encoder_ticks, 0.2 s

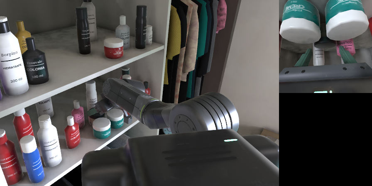R joints -74 24 73 23 36 -30, 249 613 1263, -1 77 -64, -100 -2 -1, 78. Torso joints 530. Camera -272 -6 1796, 68 54 -50, 63 -77 3
1210,2317,2880,2304,2462,1706,78,530

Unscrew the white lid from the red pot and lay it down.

1236,2247,2916,2367,2460,1648,78,530
